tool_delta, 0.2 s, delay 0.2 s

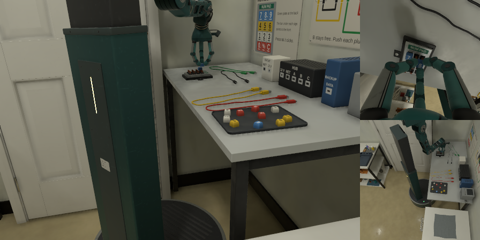R 93 198 1256, 0 100 -1, -1 -1 -100, 15, tips 0 -14 153, 14 8 153, -14 8 152. Base. Camera 269, -2 36 93, 100 4 0

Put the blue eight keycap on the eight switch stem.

R498490507501499499486t500503499i495497498m505497498 B500500500
